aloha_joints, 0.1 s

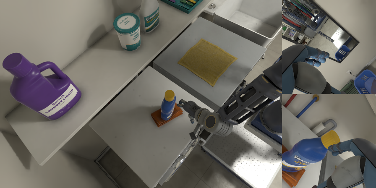R joints 59 21 31 122 105 -58 -52, 494 -474 282, -6 -15 -99, -26 -95 16, 81, tips 13 -11 103, 20 89 104, 5 90 105, -9 34 55. L joints -14 -8 35 49 -24 110 36, 388 -50 776, 0 0 -100, -100 0 0, 81, tips 13 10 103, 18 -89 104, 3 -89 105, -11 -90 102. Torso joints 654. Camera 798 -366 1087, -26 -37 -89, -68 73 -10
[-0.244, -0.146, 0.616, 0.863, -0.423, 1.926, 0.629, 1.00, 0.013, 0.010, 0.103, 0.018, -0.089, 0.104, 0.003, -0.089, 0.105, -0.011, -0.090, 0.102, 1.036, 0.365, 0.546, 2.133, 1.833, -1.016, -0.905, 1.00, 0.013, -0.011, 0.103, 0.020, 0.089, 0.104, 0.005, 0.090, 0.105, -0.009, 0.034, 0.055, 0.654]

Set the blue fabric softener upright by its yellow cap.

[-0.244, -0.146, 0.617, 0.862, -0.424, 1.927, 0.629, 1.00, 0.013, 0.010, 0.103, 0.018, -0.089, 0.104, 0.003, -0.089, 0.105, -0.011, -0.090, 0.102, 1.158, 0.306, 0.545, 2.091, 1.888, -0.863, -1.152, 1.00, 0.013, -0.011, 0.104, 0.020, 0.090, 0.104, 0.005, 0.090, 0.105, -0.009, 0.034, 0.055, 0.654]
